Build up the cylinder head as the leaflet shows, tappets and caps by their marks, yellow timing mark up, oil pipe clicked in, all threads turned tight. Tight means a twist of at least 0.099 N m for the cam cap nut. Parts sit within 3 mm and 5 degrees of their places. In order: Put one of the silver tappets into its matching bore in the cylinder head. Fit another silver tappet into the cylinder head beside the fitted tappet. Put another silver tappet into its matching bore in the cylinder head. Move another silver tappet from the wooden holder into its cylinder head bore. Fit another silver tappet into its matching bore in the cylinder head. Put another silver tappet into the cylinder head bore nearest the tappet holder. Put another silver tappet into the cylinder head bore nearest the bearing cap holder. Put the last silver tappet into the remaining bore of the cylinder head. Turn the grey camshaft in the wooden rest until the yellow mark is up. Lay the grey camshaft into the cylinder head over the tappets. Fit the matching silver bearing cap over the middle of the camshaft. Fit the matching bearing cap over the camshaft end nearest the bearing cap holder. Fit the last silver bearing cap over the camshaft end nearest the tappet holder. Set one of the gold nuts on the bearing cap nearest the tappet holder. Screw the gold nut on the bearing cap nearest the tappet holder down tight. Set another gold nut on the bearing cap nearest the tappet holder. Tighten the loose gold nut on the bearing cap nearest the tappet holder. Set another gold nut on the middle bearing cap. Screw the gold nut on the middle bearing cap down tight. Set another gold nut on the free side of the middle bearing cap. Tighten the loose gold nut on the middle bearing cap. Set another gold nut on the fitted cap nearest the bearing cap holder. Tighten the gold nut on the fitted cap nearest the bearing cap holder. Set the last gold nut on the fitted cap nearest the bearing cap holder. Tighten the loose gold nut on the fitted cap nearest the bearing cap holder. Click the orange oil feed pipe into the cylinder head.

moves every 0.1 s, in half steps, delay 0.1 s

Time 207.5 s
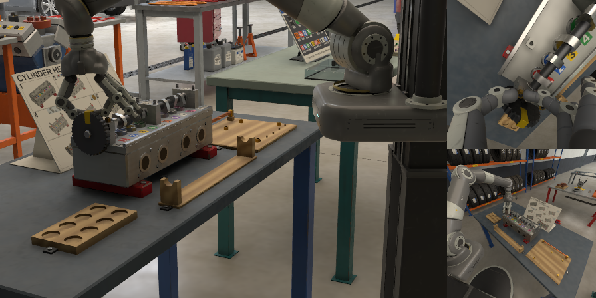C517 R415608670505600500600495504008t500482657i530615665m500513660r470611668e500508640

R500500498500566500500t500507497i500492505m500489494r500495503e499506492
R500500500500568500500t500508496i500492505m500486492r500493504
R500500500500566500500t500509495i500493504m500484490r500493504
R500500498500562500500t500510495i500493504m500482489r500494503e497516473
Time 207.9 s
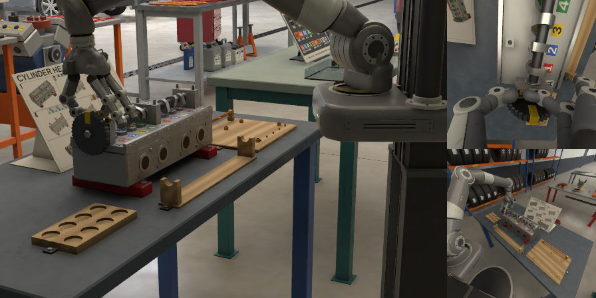C517 R415608670505600497589495455008t500482657i530606671m500513660r470604672e500510638

R498500498500544500500t500512493i500494503m500480487r500495502
R498500498500524500500t500513493i500495502m500478486r500496502e496514481
Ri500496502r500496502
Ri500496502r500496502
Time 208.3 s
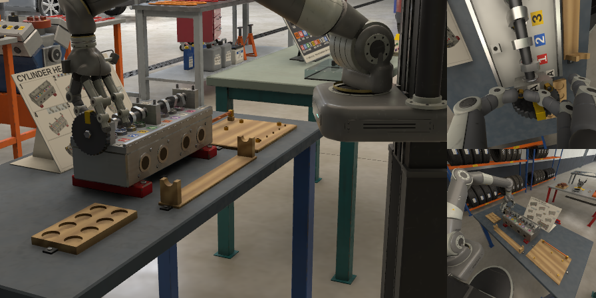C517 R415608670504600496572495431008t500482657i530598675m500513660r470599675e499513633

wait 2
Rt500509495i500499500m500484490
Rt500503499i500501500m500495498r500501500
Rt500499500m500501500e497510490
Rt500497500m500502500
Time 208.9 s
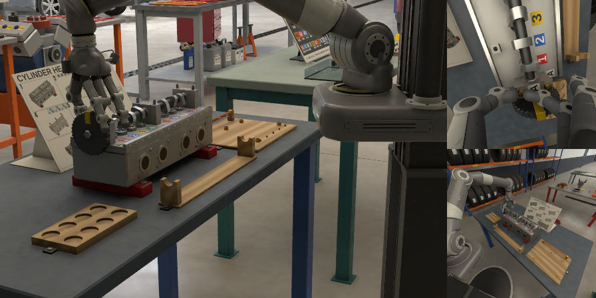C517 R415608670504600496572495431008t500482657i530595676m500513660r470595676e499513633

Rt500496500m500503500
Rt500495500i500502499m500505500r500502499
Rt500494500i500513492m500507499r500514492
Rt500496500i500519488r500516491
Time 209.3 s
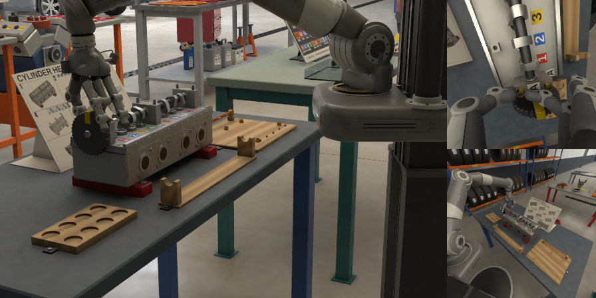C517 R415608670504600496572495431015t500478657i530597676m500517660r470597676e499514631

Rt500499501i500520487m500503500r500516490
Ri500515489r500512491
R500498502500490500500i500510492r500508493
R500494502500448500500t500501500r500510492
